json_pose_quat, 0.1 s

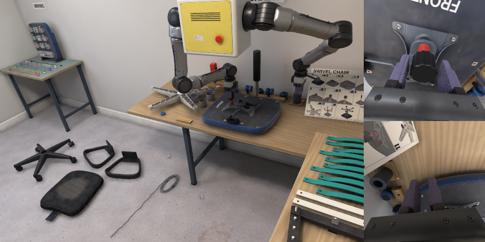R 396 -330 817, -1 0 -100, -100 -2 1, 18. L 264 67 797, 0 -1 -100, 100 4 0, 53. Base. Camera -1225 -672 1640, 67 53 -52, 55 -82 -14
{"right": {"position": [0.396, -0.330, 0.817], "rotation": [0.003, 0.713, -0.701, -0.002], "gripper": 0.018}, "left": {"position": [0.264, 0.067, 0.797], "rotation": [0.002, 0.694, 0.720, -0.002], "gripper": 0.053}, "base": [0.000, 0.000, 0.000]}

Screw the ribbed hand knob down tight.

{"left": {"rotation": [0.002, 0.511, 0.860, -0.002], "gripper": 0.048}}
